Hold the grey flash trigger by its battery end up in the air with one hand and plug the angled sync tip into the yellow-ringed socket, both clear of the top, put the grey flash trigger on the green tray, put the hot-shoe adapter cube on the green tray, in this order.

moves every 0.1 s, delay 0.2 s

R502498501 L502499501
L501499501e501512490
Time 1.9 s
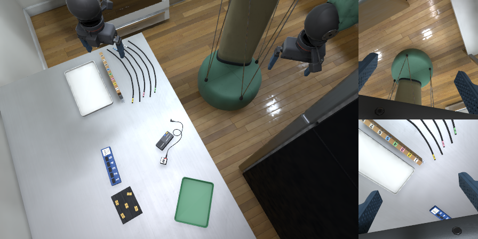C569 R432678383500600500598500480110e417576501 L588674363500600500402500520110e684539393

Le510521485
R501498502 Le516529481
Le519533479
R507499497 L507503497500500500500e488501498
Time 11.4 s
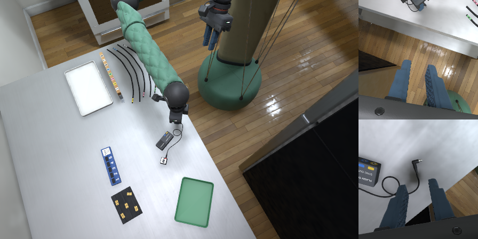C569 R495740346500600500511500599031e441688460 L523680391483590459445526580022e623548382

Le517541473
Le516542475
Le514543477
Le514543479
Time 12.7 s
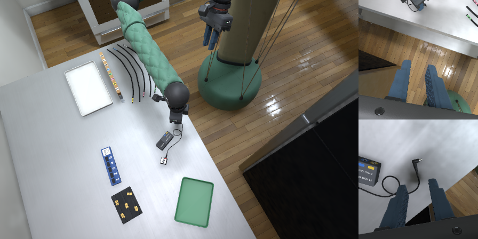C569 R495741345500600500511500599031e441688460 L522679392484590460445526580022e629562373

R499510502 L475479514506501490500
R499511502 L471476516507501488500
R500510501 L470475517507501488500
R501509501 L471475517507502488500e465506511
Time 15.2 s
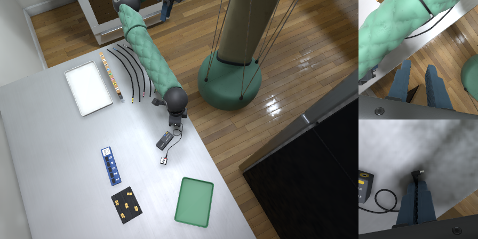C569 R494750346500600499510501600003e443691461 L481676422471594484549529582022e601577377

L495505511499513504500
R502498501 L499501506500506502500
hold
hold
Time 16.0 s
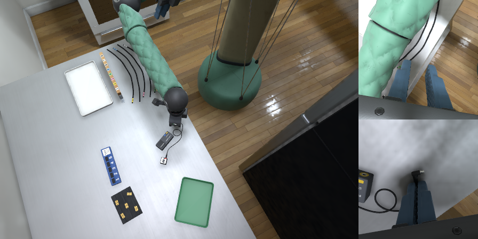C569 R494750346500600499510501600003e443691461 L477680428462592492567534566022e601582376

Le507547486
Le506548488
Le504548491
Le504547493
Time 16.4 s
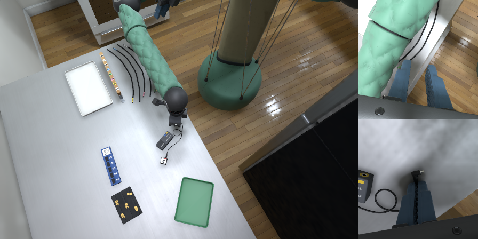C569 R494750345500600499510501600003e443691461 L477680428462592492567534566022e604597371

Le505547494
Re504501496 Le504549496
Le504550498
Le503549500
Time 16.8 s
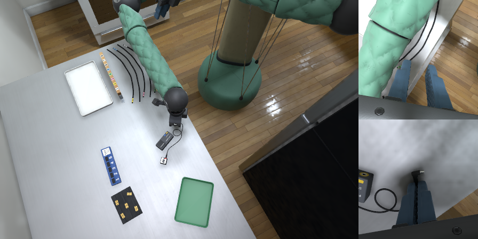C569 R494750346500600499510501600003e443691462 L477680428462592492567534566022e606614369

Le502546502
Le502548504
Le500547507
Le499547509
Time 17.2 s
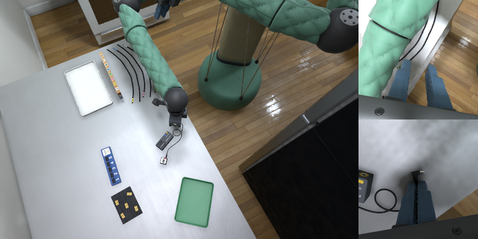C569 R494750346500600499510501600003e443691461 L477680428462592492567534566022e607633369

Le499545510
Le498544512
Le499543513
Le498543515
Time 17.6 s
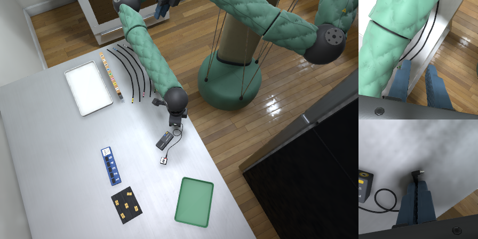C569 R494750346500600499510501600003e443691462 L477680428462592492567533566022e607650373

Le497542517
Le496541519
Le495539520
Le495537521
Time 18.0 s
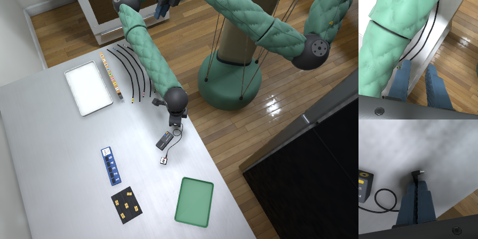C569 R494750346500600499510501600003e443691462 L477680428462592492567533566022e606667380

Le494536522
Le496524516
hold
hold
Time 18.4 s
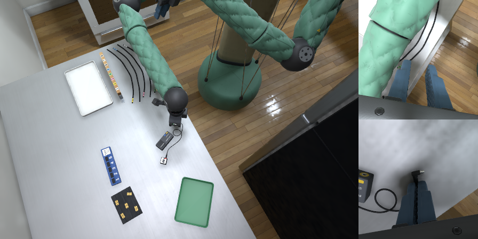C569 R494750346500600499510501600003e443691461 L477680428462592492567533566022e604681388

hold
hold
R501496501 L503503502503501502500
R501492501500501500500 L504510502506501505500
R501488501501504499500 L506520500508500509500
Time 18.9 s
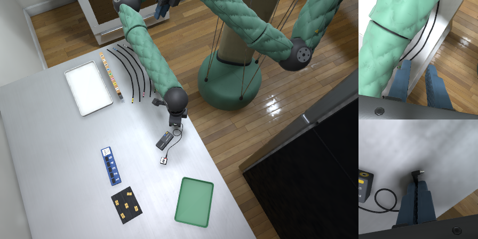C569 R494750346500600499510501600003e443691461 L477680428461592492567534566022e604682388

R501484500501509498500 L505527498507500513500
R500483500502517497500 L503532493502498518500
R500483500503524495500 L500531488496496520500
R500485500503530494500 L498530484490493522500e540539518
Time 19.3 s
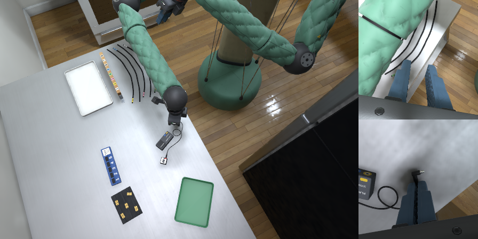C569 R494745345502600500519499598003e443691461 L479690427449586501563537569022e618696392

R499486499503533493500 L496527481486491523500
R499487499504535493500 L496527480484490523500
R499486498504536493500 L497525479483490522500
R500486498503536493500 L497525480483490522500
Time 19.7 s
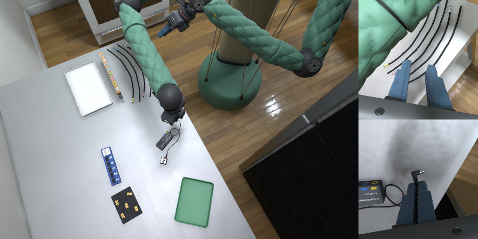C569 R493740345511599502558492581003e444694463 L477702420426565484540562567022e633712400

R500487498503535493500 L498524480483490523500
R500486498504535493500 L499525480483489523500
R500486498504535493500 L500523481483489522500
R499486497504535493500 L502521479482489519500
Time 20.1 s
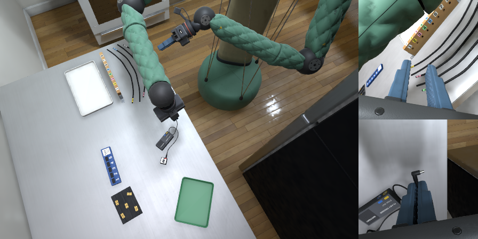C569 R493735344522598499588481543003e447698465 L476713411414534461509584553022e644729418

R499486497505534492500 L505518477482487514500
R499487498507533492500 L511510472482484504500
R499487498509532492500 L516504467483482494500
R500487498511532491500 L520496460483478486500
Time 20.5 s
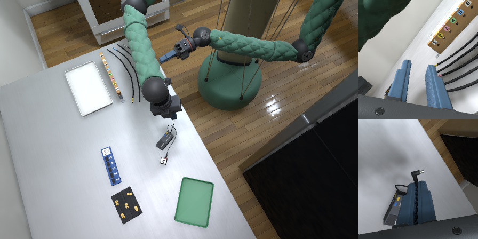C569 R492729342530595493595469494003e449703467 L477722402418503443483594531022e645743445

R501487497512531490500 L523493458484476482500
R500486498512530490500e509506495 L525489457484475479500e480493489
R500486499512530490500 L526488458484474478500e479491487
R499486499512530491500 L525487459484474479500
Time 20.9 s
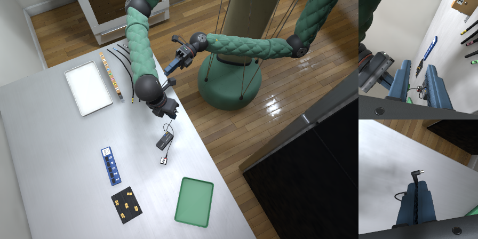C569 R491725341540591492577462448003e453706467 L485721386439502421498600504022e641742444

R499486499512530490500 L525487460484474479500
R499487499511529491500 L524488460485476480500
R500488498510526491500 L521487462487478481500
R501490498508521493500 L513490463490482485500
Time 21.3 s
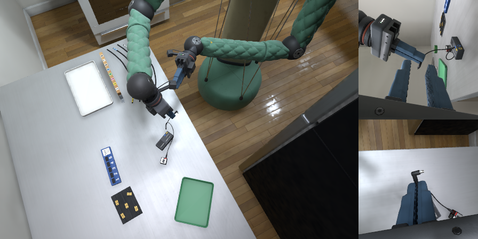C569 R490719340548587488542466416003e456710467 L495717369470496405530594486022e634738439

R501492499506515495500 L504492465492487490500e476484479
R501495501503508498500 L496496471496493495500
R501497501 L492497475
L492499484
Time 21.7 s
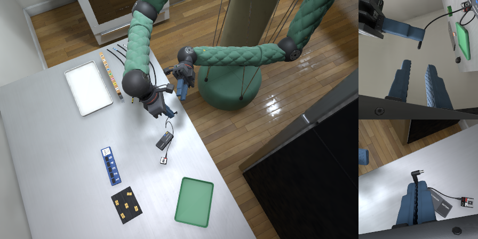C569 R490716339552584484514473405003e459712468 L498714354490486402551585483022e627733432

L495498491500500500500
L499499496
hold
hold
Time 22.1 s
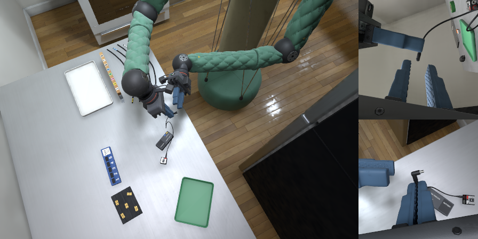C569 R490716340552584484514473405003e459712468 L495714348491486401552584483022e623731430

hold
L501498499
L500498497
L500497493500499501500
L500496490501498501500
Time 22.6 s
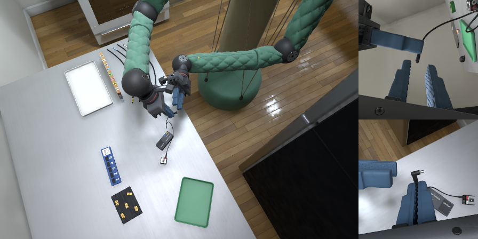C569 R490716340552584484514473405003e459712468 L495714347491486401552584483022e623731430

L500495488501497501500
L499496488501498501500
L500496491501498501500
L501497495
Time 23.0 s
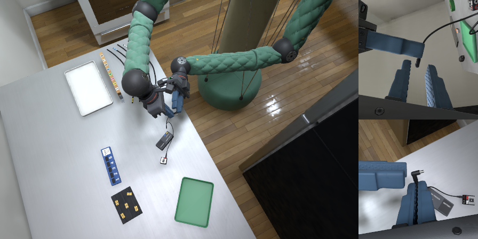C569 R490716339552584484514473405003e459712468 L494713342494487401551585486022e620729429

L501498499
hold
hold
L502498501500500500478
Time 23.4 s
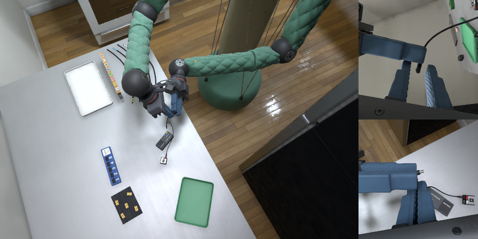C569 R490716340552584484514473405003e459712468 L494713340496488401551585487022e619729428

L502499500
hold
hold
hold
hold
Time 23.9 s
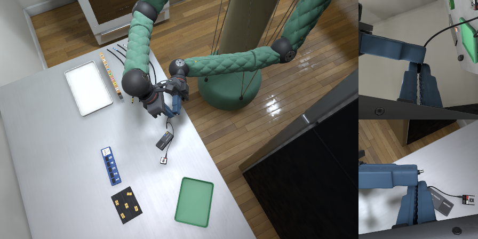C569 R490716339552584484514473405003e459712468 L494713340496488401551585487005e619729428

hold
R501497501500500500540
R501497501500500500540
R501498501500500500540
R502499501500500500526
hold
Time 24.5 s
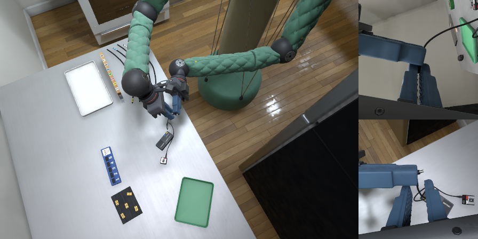C569 R490716339552584484514473405041e459712468 L494713340496488401551585487005e619729428

R501498501
hold
hold
R501497501
R499495502
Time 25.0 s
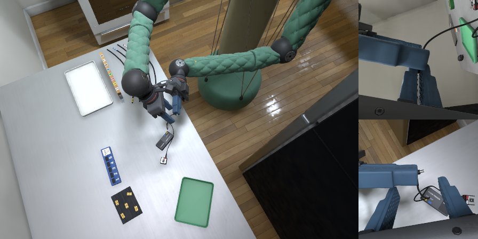C569 R490716340552584484514473405056e459712468 L494713340496488401551585487005e619729428

R495492502 L502498502
R490489501500499501500 L503498502500501500500
R487491498499496504500 L509500502501502502500
R487497493499492508500 L518502502503504505500
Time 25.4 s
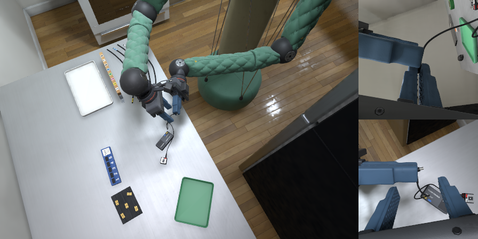C569 R488714340552584484514473405056e458711468 L494713340495488401551585487005e619729428

R489507487498488512500 L526504497504507507500
R491516481498485515500 L531505487505509508500e536505491
R493522479498483516500 L530507473505509508500
R495522480499483515500 L524508460505508508500
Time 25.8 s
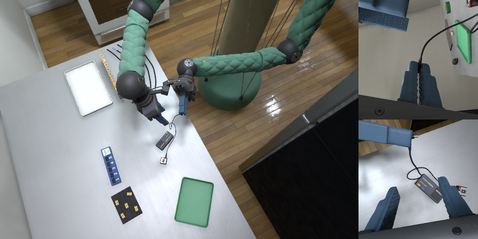C569 R482717335541591489533474409056e455704461 L503715338487493401542590488005e632732428

R495522481500483515500 L518509454505507507500
R494524481500482516500 L514509455506507507500
R495524481501481516500 L511506463506507507500
R496523481502481515500 L509505473507507508500
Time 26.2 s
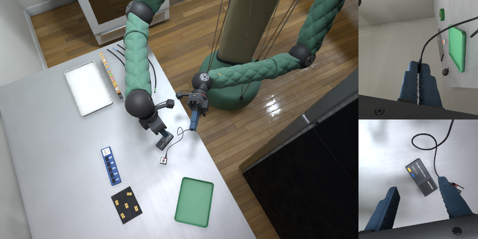C569 R480727326522597497559484421056e455698452 L511720321478498403532594491005e641730421

R498517483502484513500 L506503485506507507500
R499511488501489510500 L504501493504505505500
R499505494500493506500 L502499498
R499501499 L500498500501501501500
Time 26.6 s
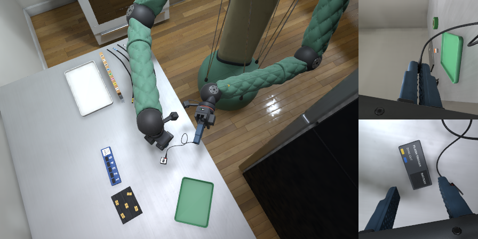C569 R478736319504600503577498436056e458693443 L514722312469503405522598496005e645729418

hold
L501498501
R502498500
hold
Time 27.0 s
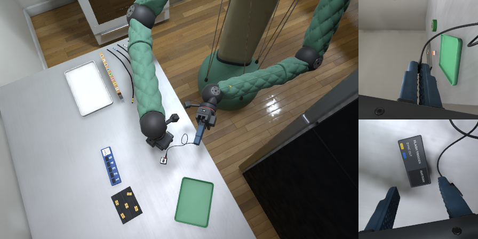C569 R478737318502600503579500438056e458693442 L513722312468504405521598497005e646729418

hold
R503498500
hold
hold
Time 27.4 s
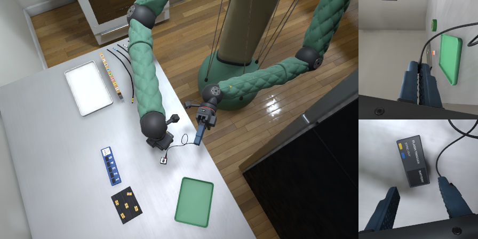C569 R478737318502600503579500438056e459693442 L514722312468504405521598497005e646729418

hold
R501501501500500500488
R501505502
R501510502
R501514502
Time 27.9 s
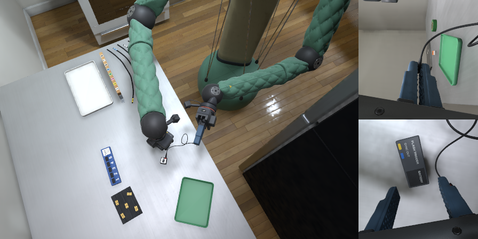C569 R478737318502600503579500438044e459693442 L513722312468504405521598497005e646729418

R501516502
R501517502
R501514502
R501511502
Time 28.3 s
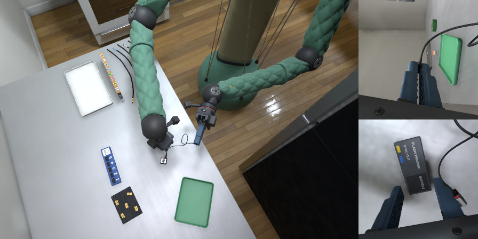C569 R478744318502600503579500438044e460695443 L513722312468504405521598497005e646729418

R501507501
R502504501
R502501501
hold
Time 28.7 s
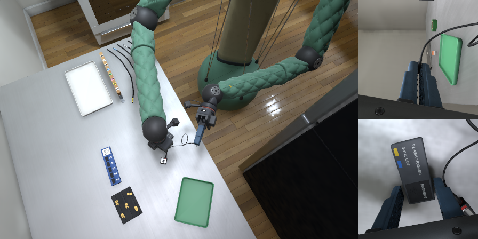C569 R478749318502600503579500438044e461697443 L513722312468504405521598497005e646729418

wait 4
R500497502
hold
R500498501
hold
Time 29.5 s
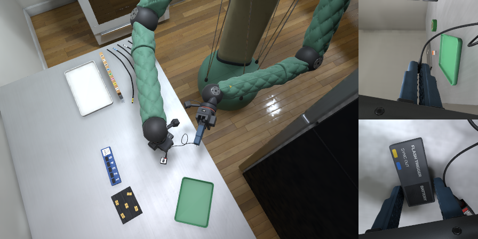C569 R478749319502600503579500438044e461697444 L513722312468504405521598497005e646729418

hold
R503498500500500500460
R503498500500500500460
R503498500500500500460
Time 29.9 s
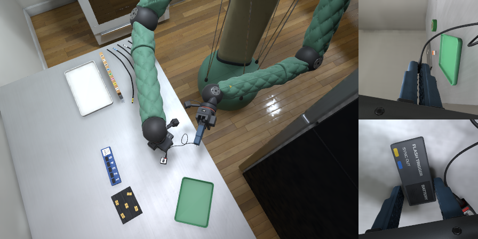C569 R478749318502600503579500438044e461697443 L513722312468504405521598497005e646729418

R501498501500500500490
R501498501500500500490
R501498501500500500490
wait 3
R501494501
R502490499500501500500
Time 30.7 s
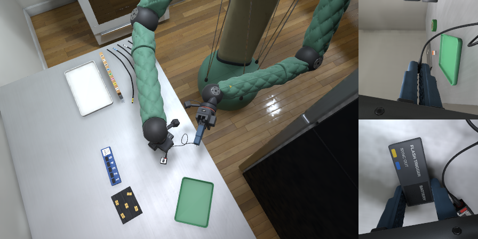C569 R478749318502600503579500438035e461697443 L513722312468504405521598497005e646729418

R503483495500506497500 L502499501
R505478489501511494500 Le497496494
R507475482501519490500e516491475 L503499501
R512475475502525487500 L503499501501501500500
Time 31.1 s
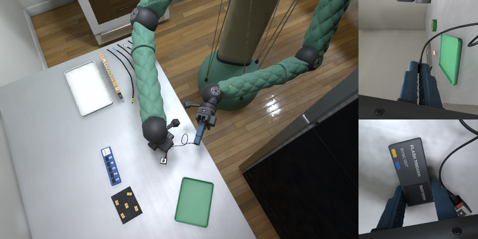C569 R479745317505600503575498434035e462696441 L514722312468504405521598497005e646729418

R516478473503528485500 L503500502
R521482475505529484500 L503499501501501501500
R528484479507531483500 L503499501501501501500
R534486485508530484500
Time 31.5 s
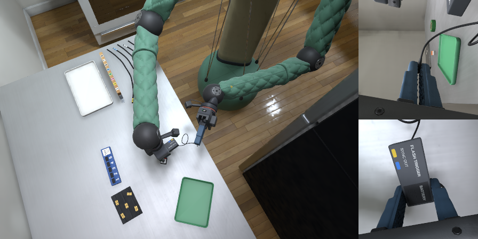C569 R483737306525597502546489412035e471694432 L514723312467505406521598498005e647729417

R537490493508527485500 L501499501501501500500
R536491498508522487500 L500498500
R527493500506516490500
R519494501504510493500
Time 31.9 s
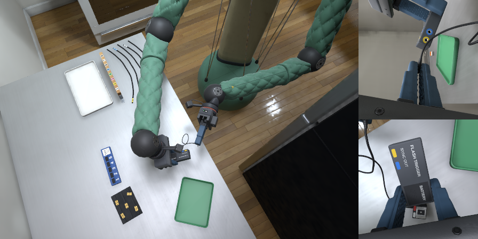C569 R497732301546589498505495400035e481699429 L514723312466506406520598499005e648728417

R508496501
R504497501
R501498501500500500500
hold
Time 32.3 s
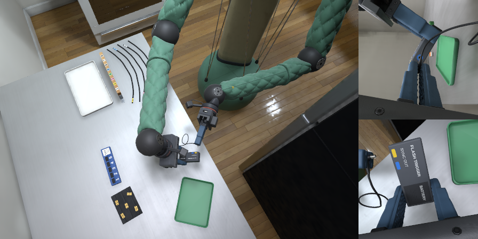C569 R503731301553585496493500400035e484701429 L514723312466506406520598499005e648728417

hold
L501498499
R502498501 L501498496
L500497493500498501500
L500497492
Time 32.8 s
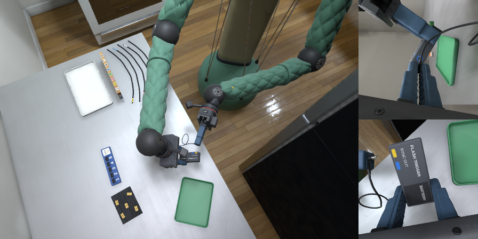C569 R503731301553585496493500400035e484701429 L514723311466506406520598499005e648728417

L500497493500498500500
L501498495499498500500
L501498498
hold
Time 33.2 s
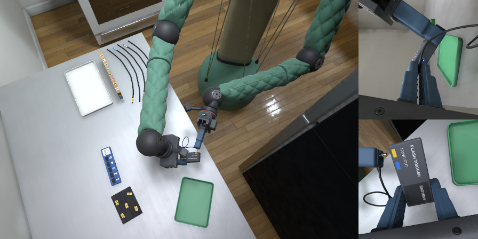C569 R503731301553585496493500400035e484701429 L514722308469506405520598500005e645727416

hold
hold
L501498500
hold
L501498498500499500500
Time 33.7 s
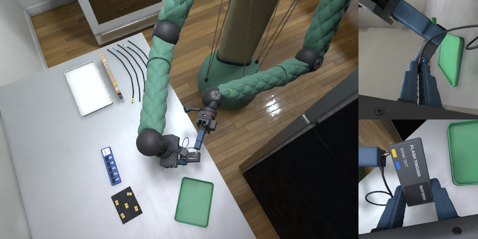C569 R503731301553585496493500400035e484701429 L514722307469506405520598499005e645727416

L501498497
L501498496
R501498502500500500500 L501498494
L501498493
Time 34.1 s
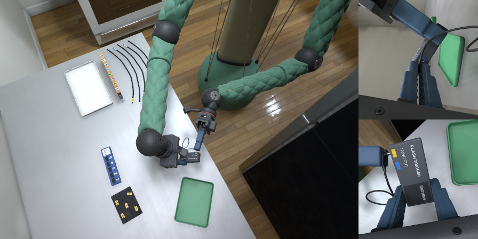C569 R503731300553585496492500400035e484701429 L514723306470506405520598500005e644727416

L501498492
hold
L502498494
R502498503
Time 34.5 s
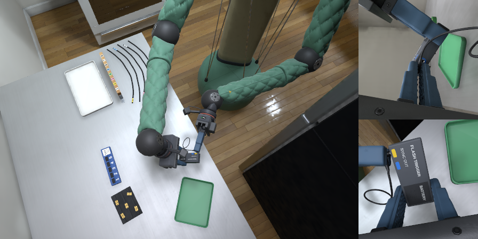C569 R503731300553585495491500400035e484701429 L513723305470506405520598500005e643726415

hold
hold
L501498499
L502498501
L502498503
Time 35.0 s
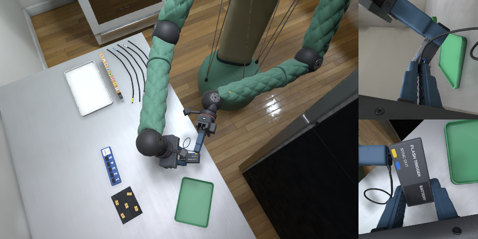C569 R503731300553585495491500400035e484701429 L514722305470506405520598500005e643726415

L502498504
hold
hold
hold
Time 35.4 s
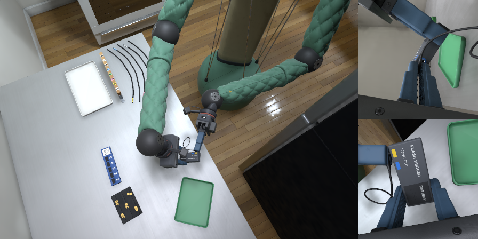C569 R503731301553585496493500400035e484701429 L514723305470506405520598500005e643727415

L501498502500500500520
hold
hold
L502498501
hold
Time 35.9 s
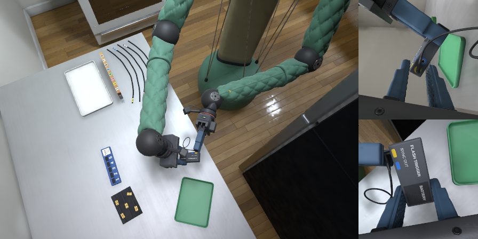C569 R503731301553585496492500400035e484701429 L514722306470506405520598500025e643727415

hold
L502498503
L503498506
L505498511
L507497518
R502497500 L509497526
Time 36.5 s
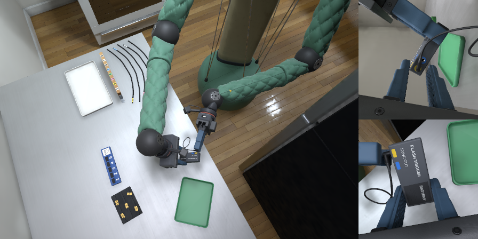C569 R503731301553585496492500400035e484701429 L514722307470506405520598500025e645728416

R502498497500500501500 L510496531
R503498488500501504500 L511497530e511507509
R503499477501501508500 L510499523
R506502464501502514500 L510499516
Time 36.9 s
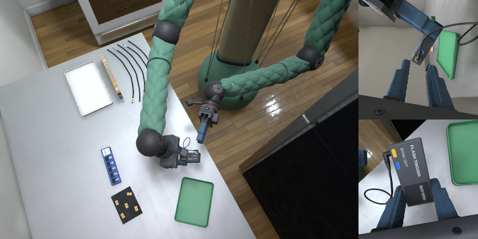C569 R503731300552585496492500400035e484700427 L518722318470506405520598500025e650732422

R507508453502503520500 L511501510
R508512453502504524500 L509498507
R508514461502504526500 L504494507
R508514473501503523500 L499489508
